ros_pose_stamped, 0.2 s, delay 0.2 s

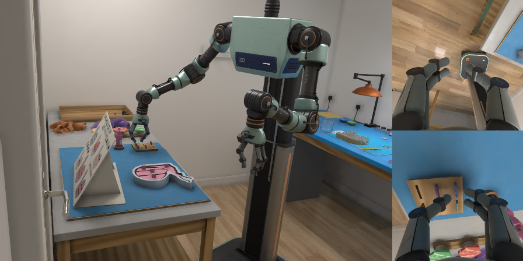R 357 -554 75, 10 -4 -99, 94 -33 10, 23, tips 0 -21 146, 12 20 146, -12 20 147. L 444 280 235, 0 0 -100, 0 -100 0, 30, tips 0 24 146, 12 -23 147, -12 -23 147. Base. Camera 1369 973 691, -66 -70 -29, -74 67 8
right_pose: {position: {x: 0.3573, y: -0.5544, z: 0.0747}, orientation: {x: 0.815, y: 0.578, z: 0.028, w: 0.043}}
right_gripper: {position: 0.0234}
right_thumb: {thumb_x: 0.0000, thumb_y: -0.0206, thumb_z: 0.1457}
right_index: {index_x: 0.0115, index_y: 0.0202, index_z: 0.1464}
right_middle: {middle_x: -0.0115, middle_y: 0.0195, middle_z: 0.1467}
left_pose: {position: {x: 0.4436, y: 0.2802, z: 0.2354}, orientation: {x: -1.000, y: 0.000, z: 0.001, w: 0.000}}
left_gripper: {position: 0.0301}
left_thumb: {thumb_x: 0.0000, thumb_y: 0.0243, thumb_z: 0.1457}
left_index: {index_x: 0.0115, index_y: -0.0230, index_z: 0.1468}
left_middle: {middle_x: -0.0115, middle_y: -0.0230, middle_z: 0.1468}
base: {forward: 0.0000, left: 0.0000, turn_left: 0.000}

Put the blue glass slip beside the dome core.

right_pose: {position: {x: 0.3575, y: -0.5533, z: 0.0559}, orientation: {x: 0.815, y: 0.577, z: 0.032, w: 0.040}}
right_gripper: {position: 0.0073}
right_thumb: {thumb_x: 0.0000, thumb_y: -0.0116, thumb_z: 0.1457}
right_index: {index_x: 0.0115, index_y: 0.0120, index_z: 0.1465}
right_middle: {middle_x: -0.0115, middle_y: 0.0113, middle_z: 0.1467}
left_pose: {position: {x: 0.4435, y: 0.2802, z: 0.2355}, orientation: {x: -1.000, y: 0.000, z: 0.001, w: 0.000}}
left_gripper: {position: 0.0296}
left_thumb: {thumb_x: 0.0000, thumb_y: 0.0249, thumb_z: 0.1462}
left_index: {index_x: 0.0115, index_y: -0.0226, index_z: 0.1470}
left_middle: {middle_x: -0.0115, middle_y: -0.0226, middle_z: 0.1470}
